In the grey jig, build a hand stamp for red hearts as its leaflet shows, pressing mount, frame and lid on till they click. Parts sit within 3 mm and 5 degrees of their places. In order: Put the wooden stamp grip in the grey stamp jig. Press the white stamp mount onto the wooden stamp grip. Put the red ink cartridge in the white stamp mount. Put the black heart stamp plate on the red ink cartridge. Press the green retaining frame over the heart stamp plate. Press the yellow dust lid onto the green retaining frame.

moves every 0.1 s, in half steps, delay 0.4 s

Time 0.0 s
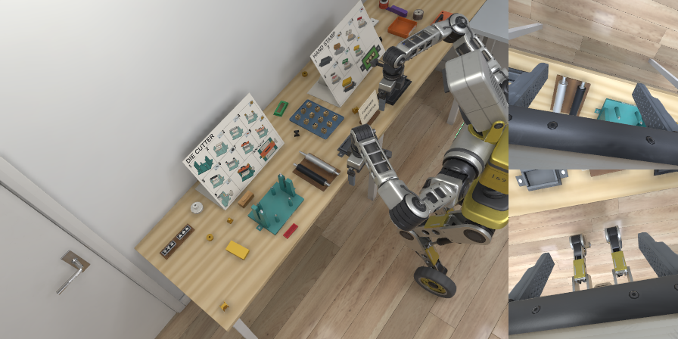C556 R574831532500600500559500581110e634787570 L536832453500600500441500419110e560781385

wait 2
L498500496500496500500
L495500489500492500500
L492498481501486502500
L489498474503480501500e512510478
L489500468503476501500e515512474
L487502464503472501500e515516472
L488504460503468501500e515522468
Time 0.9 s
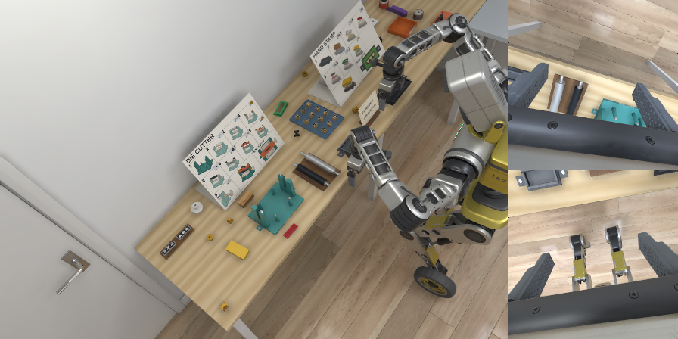C556 R574831532500600500559500581110e634787570 L536832451500600500445500417110e560782384

L487506458504464500500e516528465
L489510457504462498500e514534466
L491516458505460496500e512540467
L495520461505460496500e511544468
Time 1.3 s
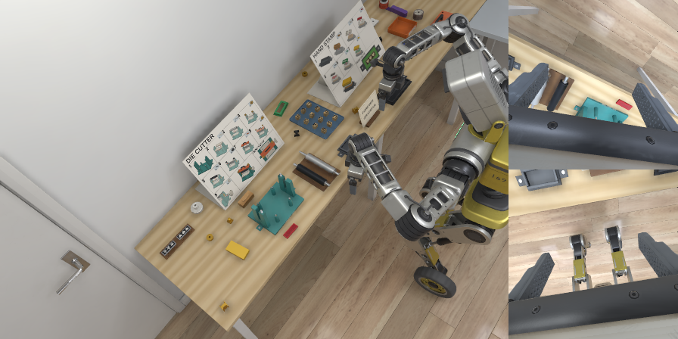C556 R574831532500600500559500581110e634787570 L533832444499600503462502408110e563785378

L496522465504460494500e508546471
L497526471505460491500e504550477
L498530479505462491500e499554481
L499532487503464492500e493554488
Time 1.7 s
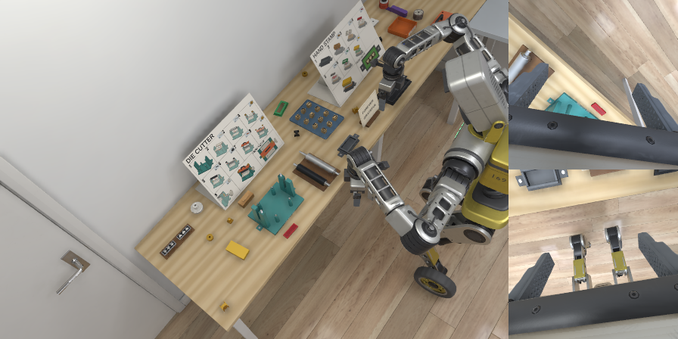C556 R574831532500600500559500581110e634787570 L531835435499600507490506401110e566792371

L500532496503466490500e487554495
L502532504503470490500e481556501
L503528512499472492500e478550505
L503526518498476494500e472542511
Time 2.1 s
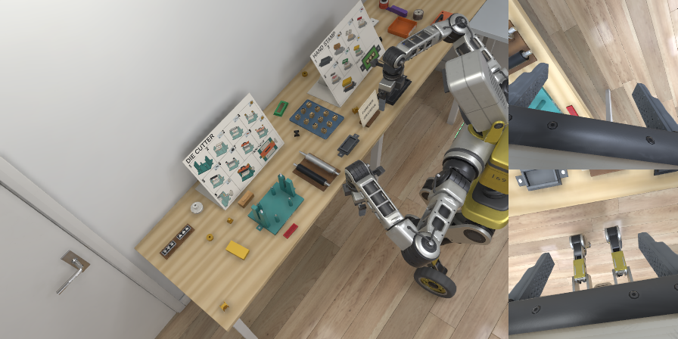C556 R574831532500600500559500581110e634787570 L530841429503599511520510403110e567804365

L503524523496478495500e473538518
L500518526496480495500e470532521
L500514526495482498500e469528524
Re500500500 L501510528494484500500e471518525
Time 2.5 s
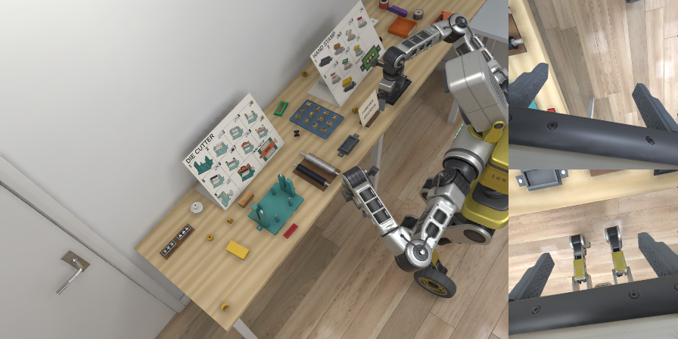C556 R574831532500600500559500581110e634787570 L531847431507599513543509410110e563815365

L501506528492486501500e470512527
Re502498499 L499502529491486504500e471504529
L499502524492488506500e473500524
L499498518493490505500e479500522
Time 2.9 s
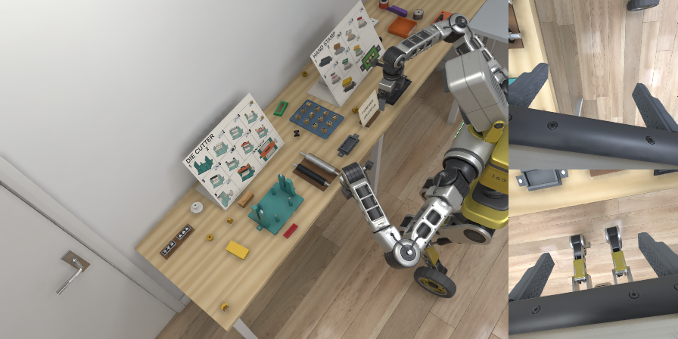C556 R574831532500600500559500581110e634787570 L531851436508599511554505416110e557822370

L500498515493492505500e482496518
L499498513495494504500e485496517
Re502500499 L497498510495494504500e490496513
L499498507497496503500e493496509
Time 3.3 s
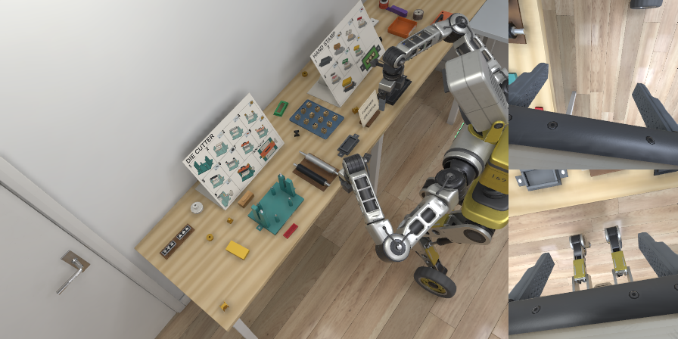C556 R574831532500600500559500581110e635786570 L531852442504600504563501422110e551824375

L500498504499498503500
hold
hold
B498500503
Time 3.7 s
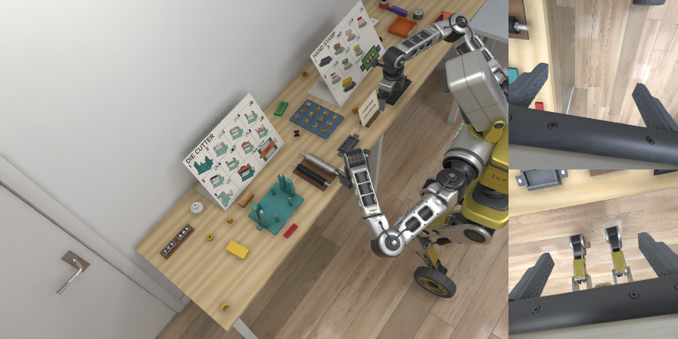C556 R574831532500600500559500581110e635786570 L530851444501600500567500426110e547823379

B488500516
B475499532
B467499543
R502498495 L503498497 B468499541
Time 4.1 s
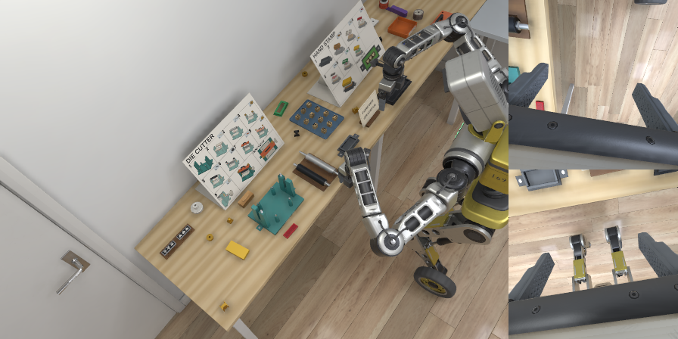C556 R574831532500600500559500581110e635786570 L531851445500600500567500426110e547823380

B478499528
R497502503 B494500513
R499502507 B510500513
R495502504 B524500527
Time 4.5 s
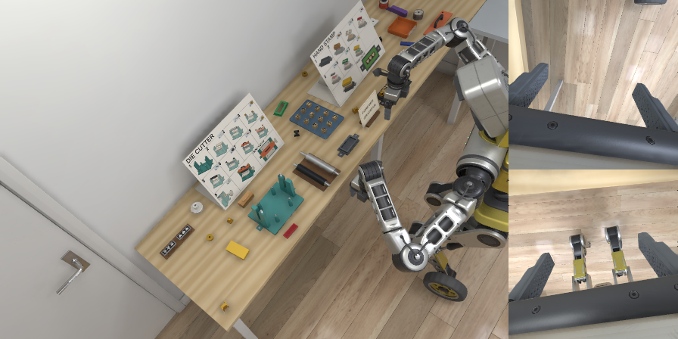C556 R577831518500600500550500586110e633786564 L542851427500600500574500433110e562823367

B535501544
B543502557
L499502498 B548503565
R499500498 B550503568
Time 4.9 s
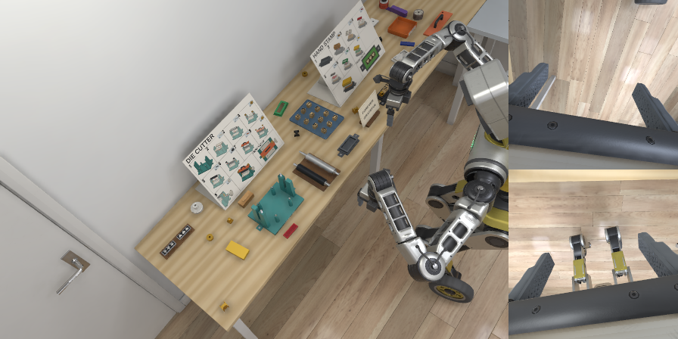C556 R574831513500600500545500589110e630786560 L545851420500600500578500437110e572823358

B548503565
B543503558
B535502547
B524501533
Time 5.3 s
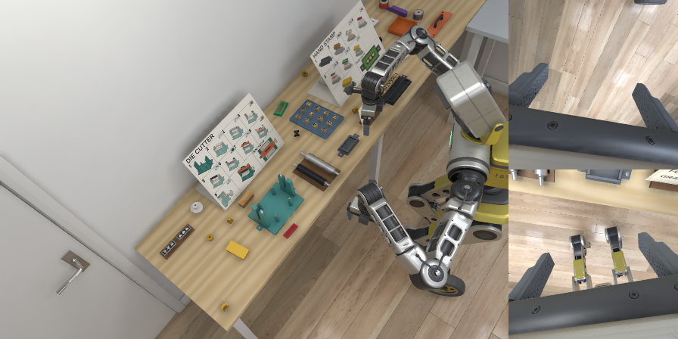C556 R547831505500600500529500596110e598786561 L536851408500600500588500452110e572823353

R503500501 L500498500 B511500516
R503500503 L501498502 B506500498
B512500480
B525499463
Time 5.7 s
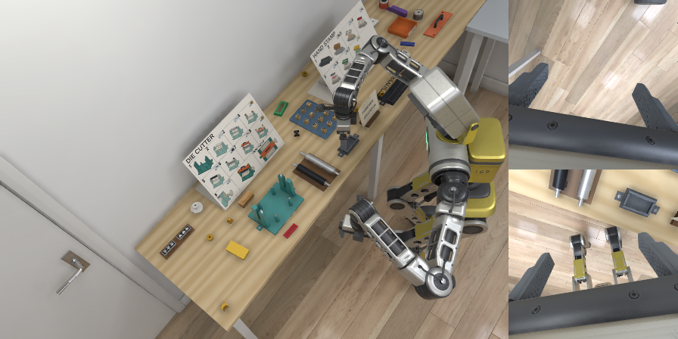C556 R524831492500600500513500599110e562786555 L529851395500600500594500467110e575823346

R494502502 L493502503 B537498449
R497502503 B544498439
L499500503 B547498435
R501500502 B547497435
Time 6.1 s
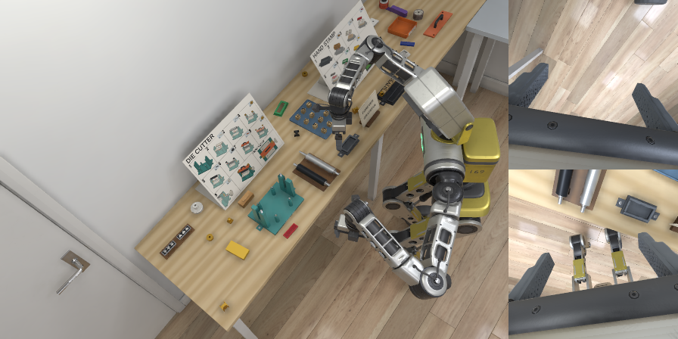C556 R521831495499600500515500599110e557786556 L523851398500600500594501465110e570823347

B544497440
B536498449
B526499463
R502498495 B513500481
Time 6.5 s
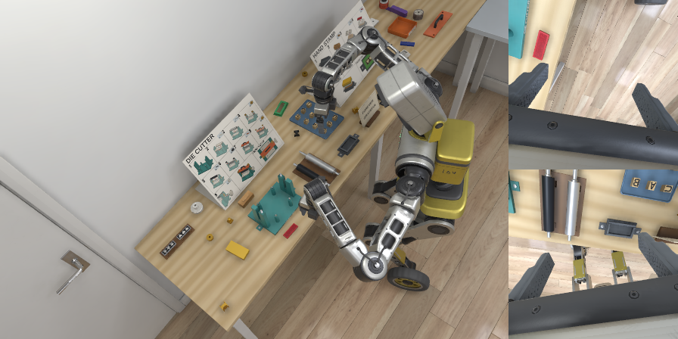C556 R508831518500600500533500594110e556786569 L492851421500600500586500448110e532823361

hold
L502500495
hold
L500500500
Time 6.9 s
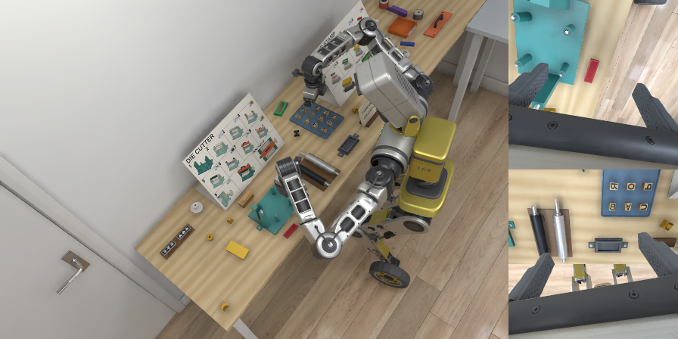C556 R502831536500600500546500589110e557786582 L472851443500600500578500437110e500823380

hold
hold
R519508520500514500460 L474490511500500500460
R542516543500530500460 L447480524500500500460
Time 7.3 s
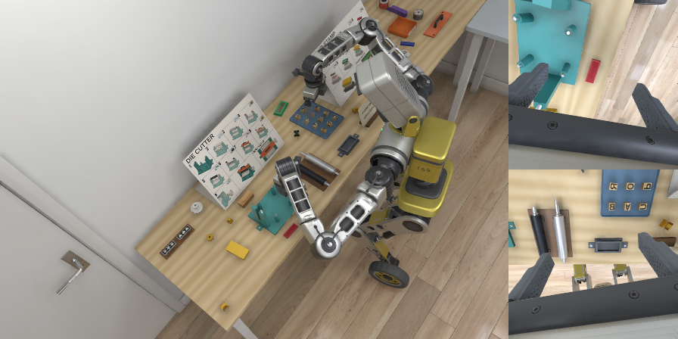C556 R502831535500600500546500589110e557786582 L473851442500600500578500437110e499823380

R558522563500536500466e531508528 L424478536500500500460e453488554
R566526570500534500500e577514555 L411482541500500500475e453474558
R572528574498534501500 L403492542e458468561
R574526576498534501500 L401504543e460464566
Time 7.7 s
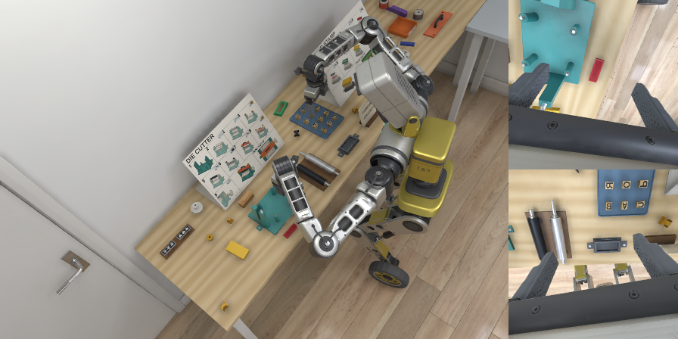C556 R505832538500600500552500585083e558786583 L469850444500600500578500437093e498823382

R572526574500534500500 L403520542e465476566
R570528575501536497500 L406534539
R570528575501536497500 L414552537
R572526574500534500500 L423568534
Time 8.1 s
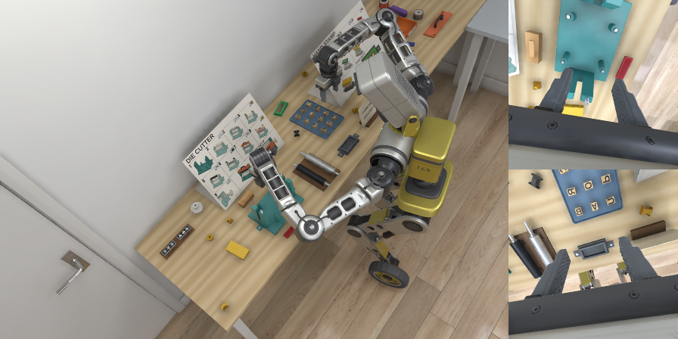C556 R520838554499600500573501569064e575790596 L450847453501600500578499437052e487819394

R572526574500534500500 L433582527
R572528574501534497500 L444588523
R570528575501534497500 L459586517
R570526575500534500500 L472576511
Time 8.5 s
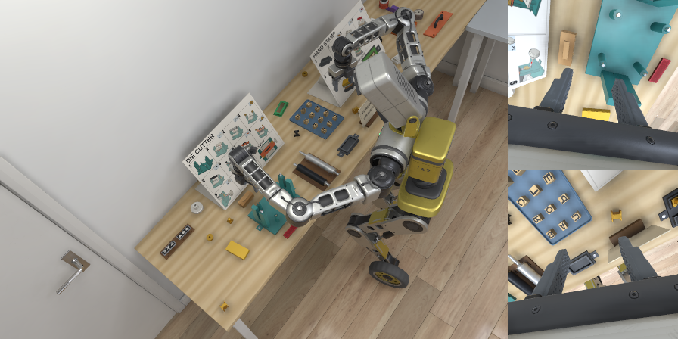C556 R535844570500600500588500547064e595798604 L430856461501600500578499437052e480816409

R572526574500534500500 L485556506
R572526574502534499500 L494536502
R570528575502534499500 L500518500
R570528575500534500500
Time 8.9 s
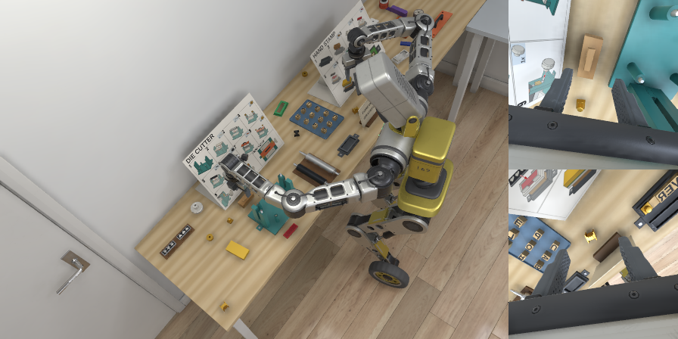C556 R551850587500600500597500522064e616811606 L419873465501600500578500437052e476823421

R570526575499534498500e548546470 L500500500
R570526575501536497500e546538470
R569528573502534499500e542520470
R572528574500534500500e540504471
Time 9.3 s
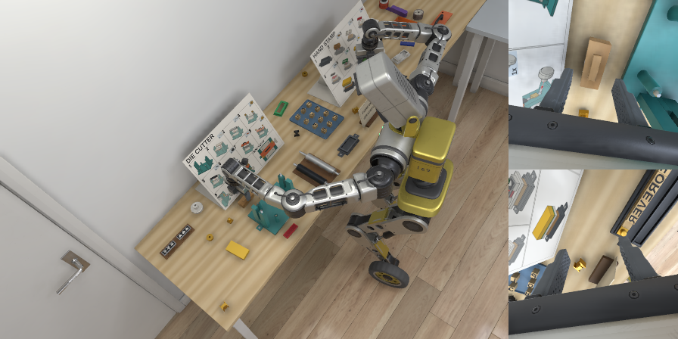C556 R566856603499600500600501496064e633823601 L418880466500600500578500437052e476826423

R570526575500534500500e533488476
R570526575502534499500e528490478
R568526576502534499500
R568528576502536499500
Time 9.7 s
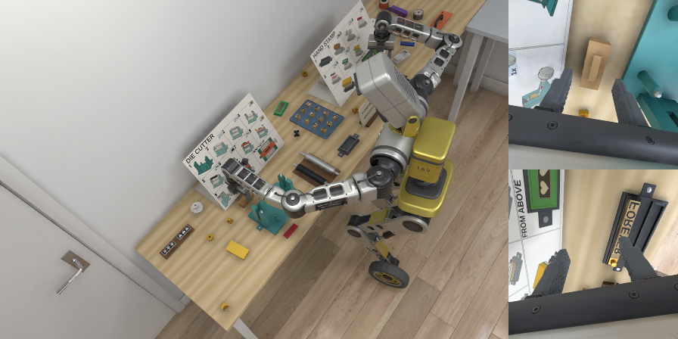C556 R582862619500600499596500470064e644831594 L418880466500600500578500437052e476826423

R570530575502536499500
R566530572502534499500
R555536560500534500500
R538542545500532500500e493504505
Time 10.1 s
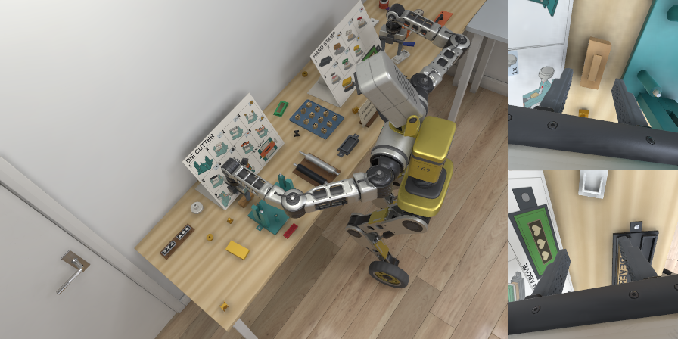C556 R597868636500600499584500446064e650829590 L418880466500600500578500437052e476826423

R519536525502520499500
R504524509
R498512501
hold
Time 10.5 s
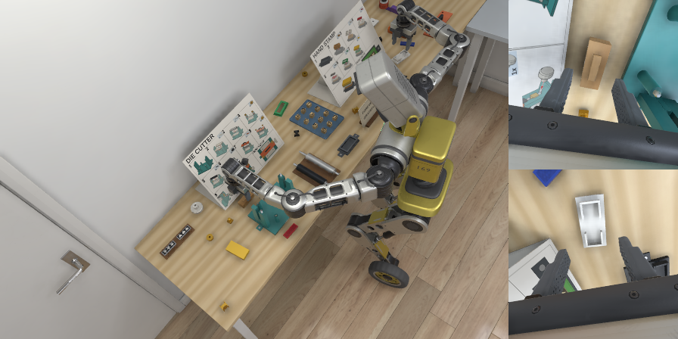C556 R611875650500600499567499426064e650828590 L418880466500600500578500437052e476826423

hold
hold
L503516503
L506532504500502500500
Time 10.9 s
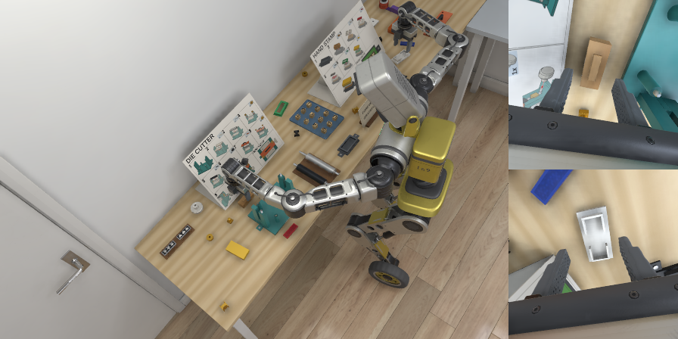C556 R612880652500600500563500422064e649829590 L418880466500600500578500437052e476826423

L503538503
L501532502
L501526502
L500522500
L500516500
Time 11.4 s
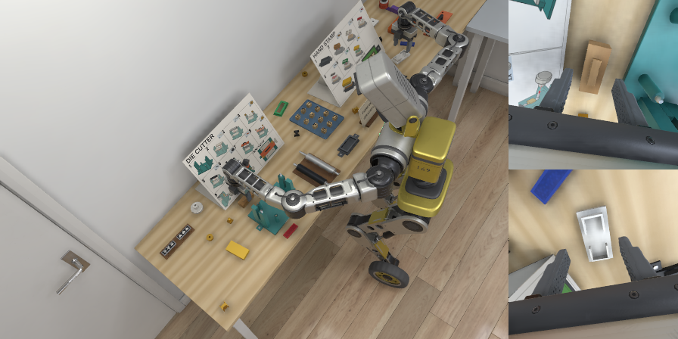C556 R612880652500600500563500422064e649829590 L419883466500600500577500437052e476828422

L500510500
hold
hold
L500500500498500501471
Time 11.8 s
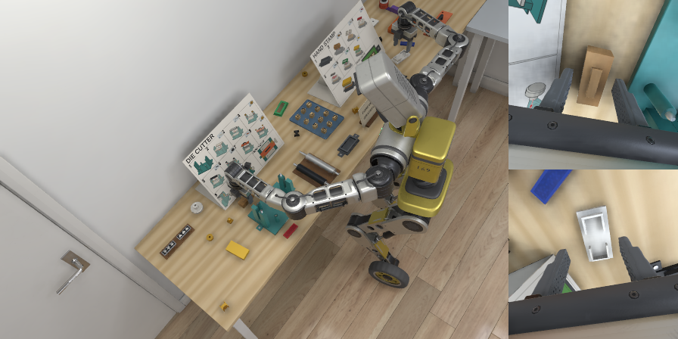C556 R612880652500600500563500422064e649829590 L419889466500600500577500436052e476830423

hold
L500500500500500500500
L500500500
hold
